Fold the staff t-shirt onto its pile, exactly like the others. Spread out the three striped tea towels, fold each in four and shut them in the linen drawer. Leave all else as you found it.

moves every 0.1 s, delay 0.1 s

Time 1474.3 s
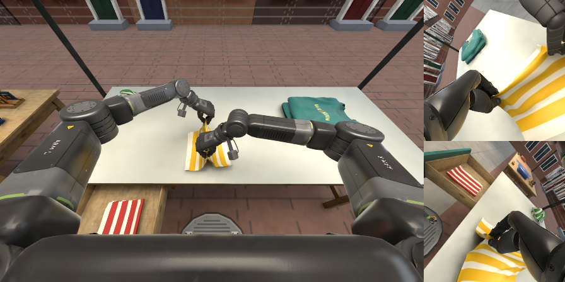C554 R492629326499600506400499500000t514537625i521551626m504553626r488547621l472549610e591577305 L492629375500599512400500500000t515463624i521449626m502452626r488453622l472451609e420567313 E500554

R500475498 L501475499
R500475499 L500474499
R500476499 L500475499
R500475499 L500475500e500486502
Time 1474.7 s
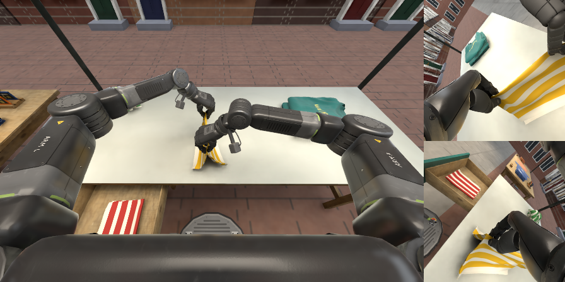C554 R493619326499600506400499500000t514537625i521551626m504553626r488547621l472549610e592572306 L492619375500599512400500500000t515463624i521449626m502452626r488453622l472451609e418562313 E500554

R500475499 L500475500e500485502
R499475499 L500475499
R500477499e499485504 L500476499
R499480499 L500480499
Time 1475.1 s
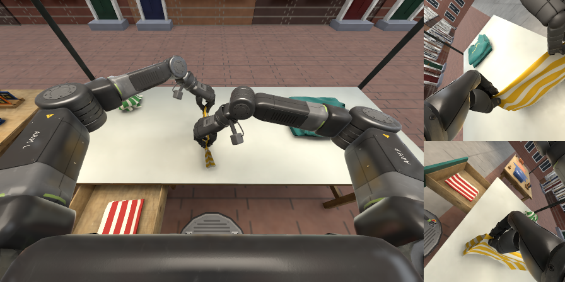C554 R492611326499600506400499500000t514537625i521551626m504553626r488547621l472549610e592568307 L492611375500599512400500500000t515463624i521449626m502452626r488453622l472451609e418557314 E500554

R500485499 L500485499
R500492499 L500492499
hold
hold
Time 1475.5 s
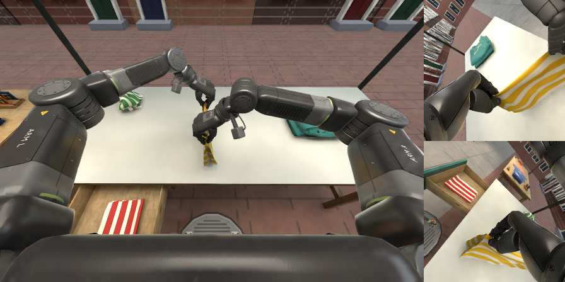C554 R492606326500600506400500500000t514537625i521551626m504553626r488547621l472549610e592564308 L492606375500599512400500500000t515463624i521449626m502452626r488453622l472451609e417554314 E500554

hold
hold
hold
hold
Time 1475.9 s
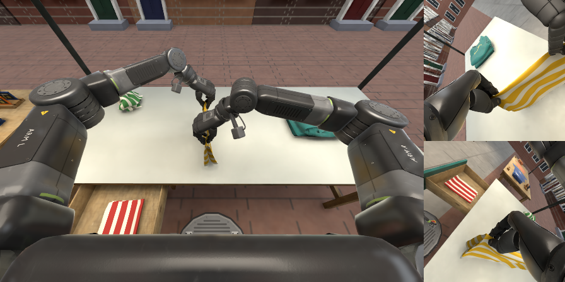C554 R492606326500600506400500500000t514537625i521551626m504553626r488547621l472549610e592564308 L492606375500599512400500500000t515463624i521449626m502452626r488453622l472451609e418554314 E500554

B498500500
B490502500
B478505500
B466507500
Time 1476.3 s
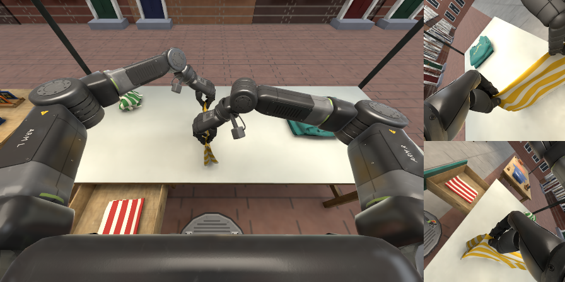C555 R492606325499600505400499500000t514537625i521551626m504553626r488547621l472549610e591564305 L492607374500599511400500500000t515463624i521449626m502452626r488453622l472451609e417554311 E500554

B456508500
B448510500
B442511499
B439512499
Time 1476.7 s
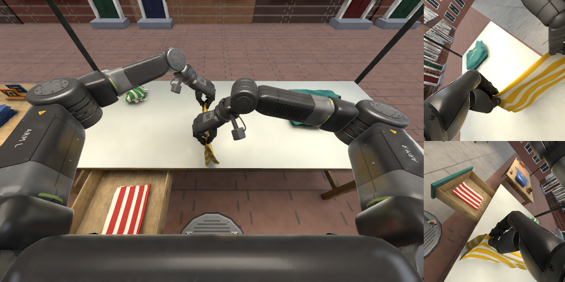C554 R492606326500600506400500500000t514537625i521551626m504553626r488547621l472549610e592564308 L492605375500599512400500500000t515463624i521449626m502452626r488453622l472451609e417554314 E500554

R500500501 B436512500
B437512500
B440512500
B445511499
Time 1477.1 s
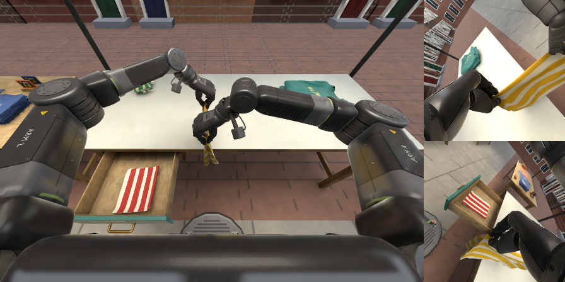C554 R493606327500600506400500500000t514537625i521551626m504553626r488547621l472549610e592564309 L492606375500599512400500500000t515463624i521449626m502452626r488453622l472451609e418554315 E500554

B451509499
B460508500
B470506500
B481504500
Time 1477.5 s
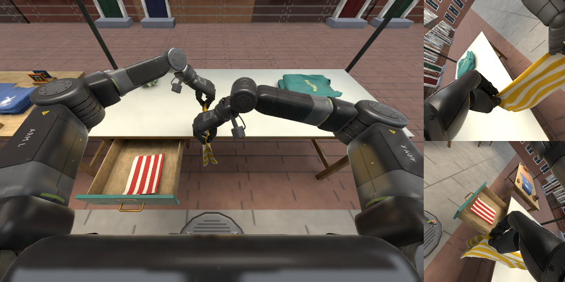C554 R493606327500600506400500500000t514537625i521551626m504553626r488547621l472549610e592565311 L492606376500599512400500500000t515463624i521449626m502452626r488453622l472451609e418555317 E500554

B492502500
B498505500
B499512500
B497521500
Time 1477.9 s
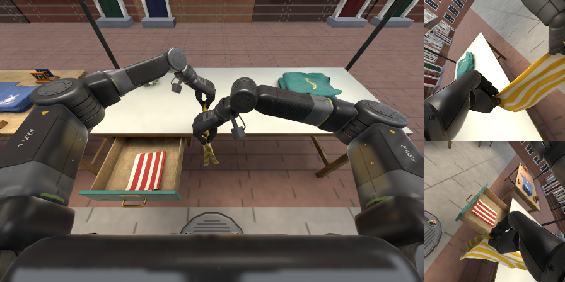C554 R492606327499600506400499500000t514537625i521551626m504553626r488547621l472549610e591564308 L492606375500599512400500500000t515463624i521449626m502452626r488453622l472451609e417555314 E500554

R495498496500500499500 B496529500
B494538500
B493545500
B492551500
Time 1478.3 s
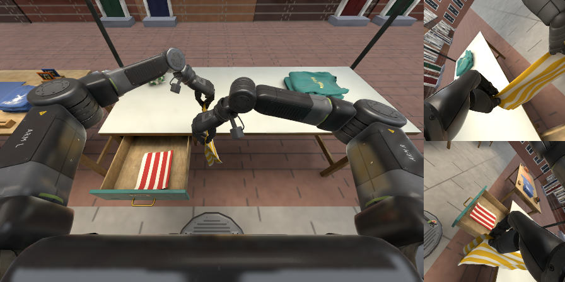C554 R492606326500600505400500500000t514537625i521551626m504553626r488547621l472549610e590564308 L491606375500599512400500500000t515463624i521449626m502452626r488453622l472451609e416554314 E500554

B492555500
B491559500
B491561500
B490563500
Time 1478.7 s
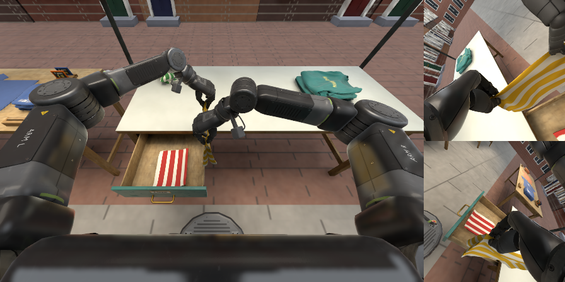C554 R492606326500600505400500500000t514537625i521551626m504553626r488547621l472549610e591564308 L492606375500599512400500500000t515463624i521449626m502452626r488453622l472451609e417554314 E500554

B490563499
B491562500
B491560500
B491556500
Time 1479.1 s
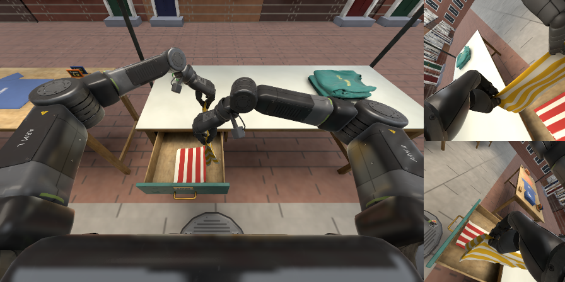C554 R493606326500600505400500500000t514537625i521551626m504554626r488547621l472549610e592564308 L492606375501599512400501500000t515463624i521449626m502452626r488453622l472451609e418554314 E500554

B492552500
B493546500
B494539500
B495531500
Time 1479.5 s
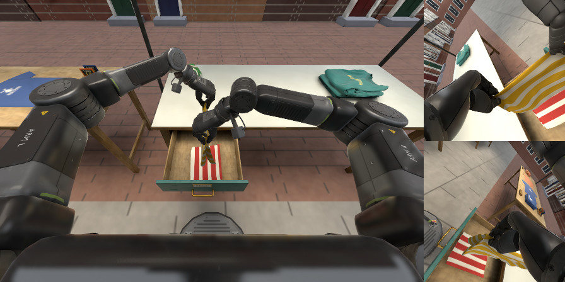C554 R493606326500600505400500500000t514537625i521551626m504553626r488547621l472549610e593564308 L492606375501599512400501500000t515463624i521449626m502452626r488453622l472451609e419554314 E500554

B497523500
L503499499500500501500 B498516500
hold
hold
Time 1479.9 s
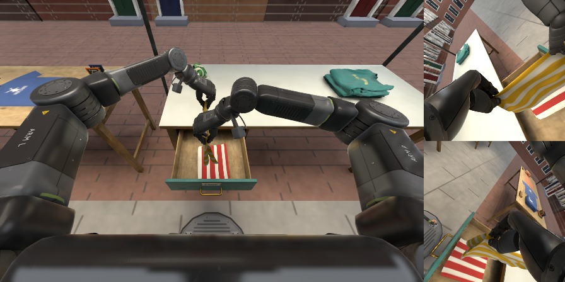C554 R493606326500600505400500500000t514537625i521551626m504554626r488547621l472549610e593564308 L493606375500599512400500500000t515463624i521449626m502452626r488453622l472451609e420554314 E500554

hold
hold
hold
hold
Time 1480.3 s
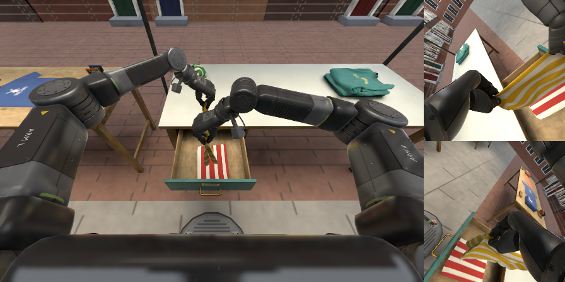C554 R492606326500600505400500500000t514538625i521551626m504553626r488547621l472549610e591564308 L492606375500599512400500500000t515463624i521449626m502452626r488453622l472451609e417554314 E500554

hold
R500499499
hold
hold
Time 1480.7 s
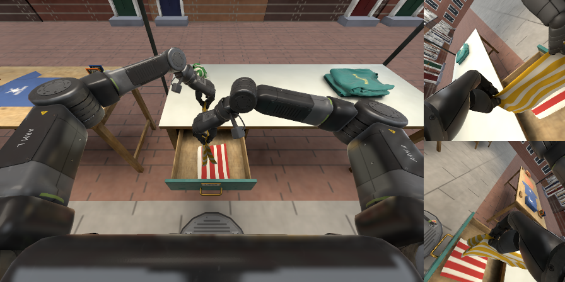C554 R492606326500600505400500500000t514538625i521551626m504553626r488547621l472549610e592564308 L492606375500599512400500500000t515463624i521449626m502452626r488453622l472451609e418554314 E500554

hold
hold
hold
hold
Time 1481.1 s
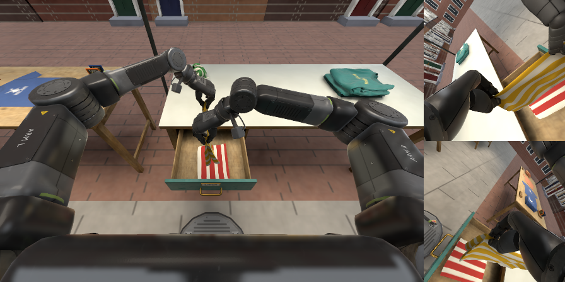C554 R492606326500600505400500500000t514538625i521551626m504553626r488547621l472549610e592564308 L492606375500599512400500500000t515463624i521449626m502452626r488453622l472451609e418554314 E500554

hold
hold
hold
hold
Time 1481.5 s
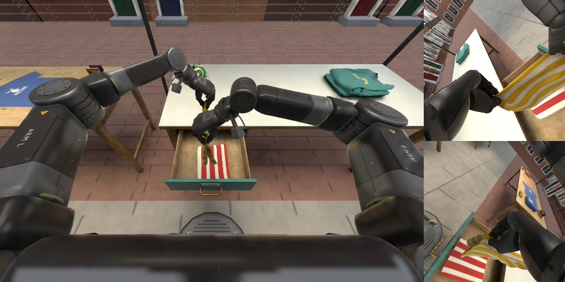C554 R492606326500600505400500500000t514538625i521551626m504553626r488547621l472549610e592564308 L492606375500599512400500500000t515463624i521449626m502452626r488453622l472451609e418554314 E500554

hold
hold
hold
hold
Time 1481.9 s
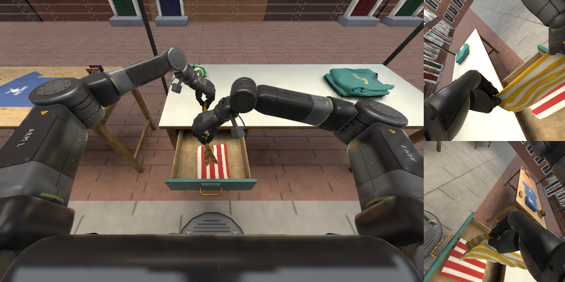C554 R492606326500600505400500500000t514538625i521551626m504553626r488547621l472549610e592564308 L492606375500599512400500500000t515463624i521449626m502452626r488453622l472451609e418554314 E500554

hold
hold
hold
hold
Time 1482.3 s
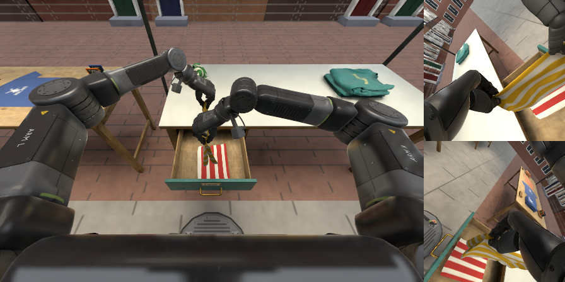C554 R492606326500600505400500500000t514538625i521551626m504553626r488547621l472549610e592564308 L492606375500599512400500500000t515463624i521449626m502452626r488453622l472451609e418554314 E500554

hold
hold
hold
hold
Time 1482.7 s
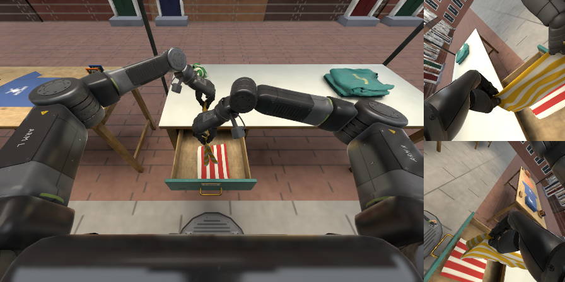C554 R492606326500600505400500500000t514538625i521551626m504553626r488547621l472549610e592564308 L492606375500599512400500500000t515463624i521449626m502452626r488453622l472451609e418554314 E500554

hold
hold
hold
hold
hold
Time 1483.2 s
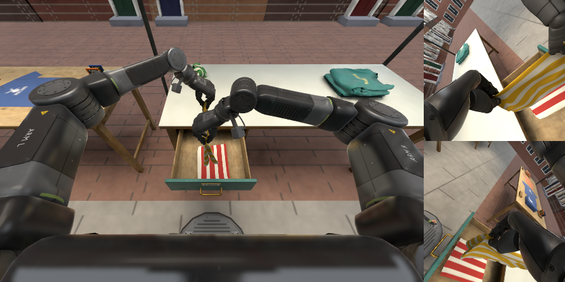C554 R492606326500600505400500500000t514538625i521551626m504553626r488547621l472549610e592564308 L492606375500599512400500500000t515463624i521449626m502452626r488453622l472451609e418554314 E500554

R506500499 L506499499
R513500500 L513500500
R520501501499500500500 L521501500501500500500
R524502501 L525502500
R526502501499500500500 L526502500501500500500
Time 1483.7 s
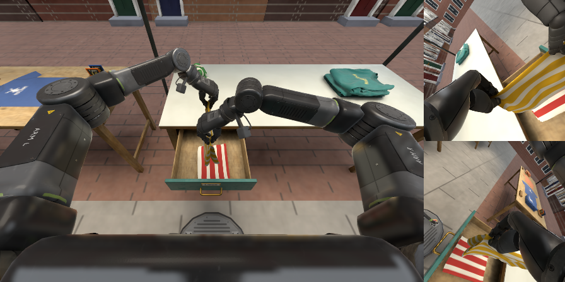C554 R497606327500600505400500500000t514538625i521551626m504554626r488547621l472549610e596565306 L497606375500599512400500500000t515463624i521449626m502452626r488453622l472451609e422555315 E500554

R526502501498500500500 L525502500501500500500
R525502501 L525502501
R525502501 L525502501502500500500e524499504
R525502501499500500500 L525502501e524499503
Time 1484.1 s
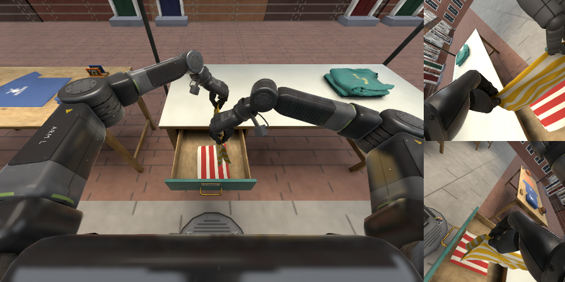C554 R509608328500600503400500500000t514538625i521551626m504554626r488547621l472549610e605566299 L509608376500599513400500500000t515463624i521449626m502452626r488453622l472451609e432556317 E500554

R525502501 L525501500e523500501
R525503501498500499500 L525502500e526502501
R523502501 L524501501501500500500
R519501501 L520501500
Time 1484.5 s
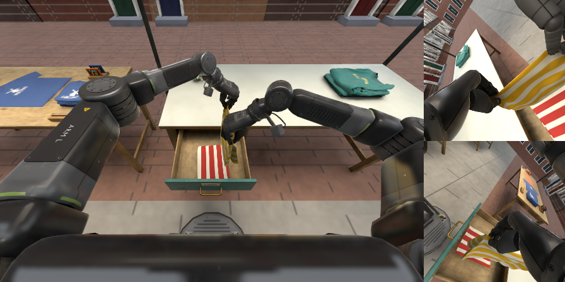C554 R518609328500600501400500500000t514538625i521551626m504554626r488547621l472549610e610566294 L518609377500599514400500500000t515463624i521449626m502452626r488453622l472451609e440556318 E500554

R513500500499500500500 L514500499501500499500
R506500499 L506500499
L500499500
hold
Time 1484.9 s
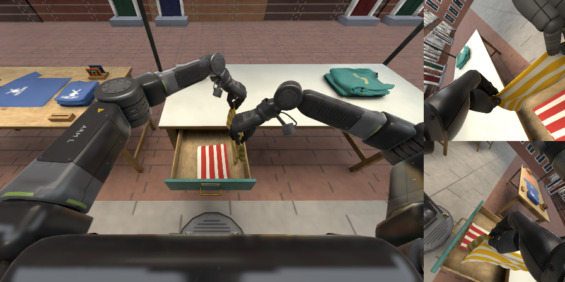C554 R525610329500600500400500500000t514538625i521551626m504553626r488547621l472549610e613566291 L524610378500599515400500500000t515463624i521449626m502452626r488453622l472451609e446556318 E500554

hold
hold
hold
hold
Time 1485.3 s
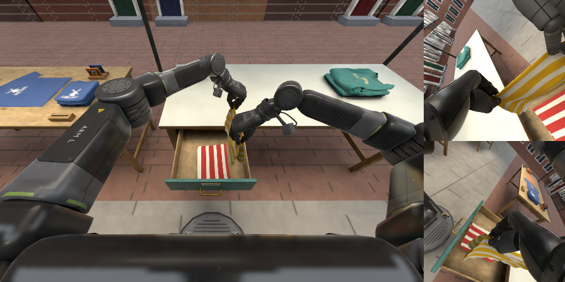C554 R525610329500600500400500500000t514538625i521551626m504553626r488547621l472549610e614566291 L524610378500599515400500500000t515463624i521449626m502452626r488453622l472451609e447556318 E500554

hold
R498498499 L498498498
hold
hold
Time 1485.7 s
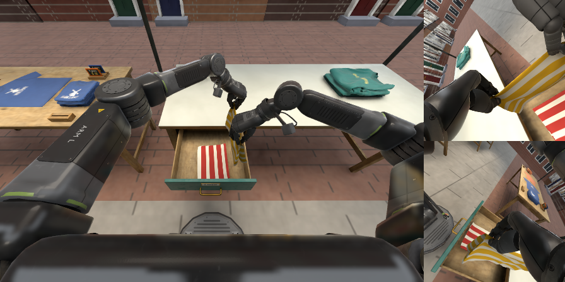C554 R525610329500600500400500500000t514538625i521551626m504553626r488547621l472549610e613566291 L524610378500599515400500500000t515463624i521449626m502452626r488453622l472451609e446556318 E500554

hold
R499500499 L499500499
R499504499e499509500 L499503499e502512499
R499510499e498522499 L499510499e502526499
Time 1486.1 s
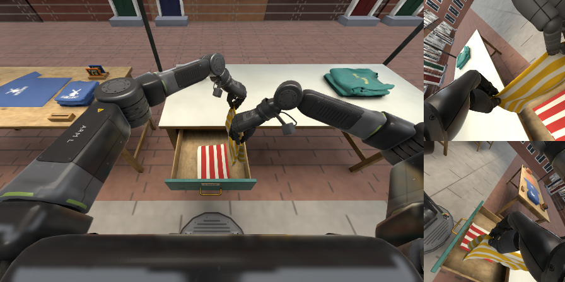C554 R524610329500600500400500500000t514538625i521551626m504553626r488547621l472549610e613566291 L524610378500599516400500500000t515463624i521449626m502452626r488453622l472451609e446556318 E500554

R499517499e498532499 L499517499e503537499
R499522499e498537499 L499523499e503541499
R499526499e497538499 L499526499e503541499
R499523499e498533500 L499523499e503535500
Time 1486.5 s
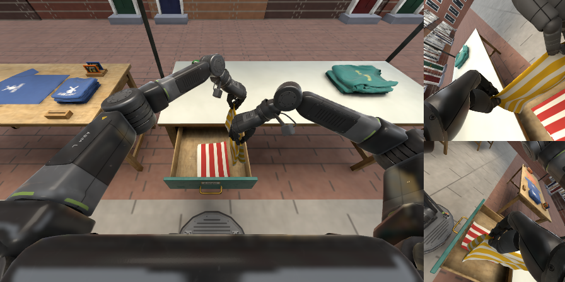C555 R525611328500600500400500500000t514538625i521551626m504554626r488547621l472549610e612574289 L524612376500599515400500500000t515463624i521449626m502452626r488453622l472451609e447567316 E500554

R499519499e499528501 L499519499e502529501
R499517499e499526502 L499517498500500500500e501526502
R499519499e499527502 L499519498e501528502
R499518499e499527502 L499518499e501528503
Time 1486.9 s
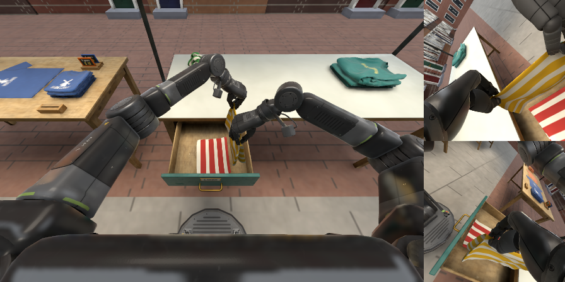C556 R525612326500600500400500500000t514538625i521551626m504554626r488547621l472549610e612577287 L524612374500599515400500500000t515463624i521449626m502452626r488453622l472451609e447571314 E500554

R499518499e499527503 L499518499e501529503
R499519499e499528503 L499519499e501530503
R499519499e499529503 L499519499e501530503
R499519499e499529503 L499519499e501530503
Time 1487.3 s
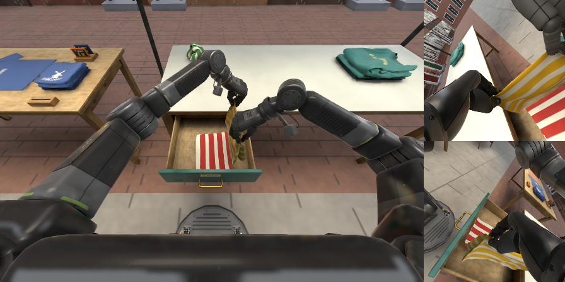C557 R525611323500600500400500500000t514538625i521551626m504554626r488547621l472549610e612578285 L524611371500599515400500500000t515463624i521449626m502452626r488453622l472451609e446572312 E500554

R499519499e499529503 L499518499e501530503
R499518499e499529503 L499517499e502531503
R499512499e499526505 L499511499e502528504
R499506498e499520504 Le503522503
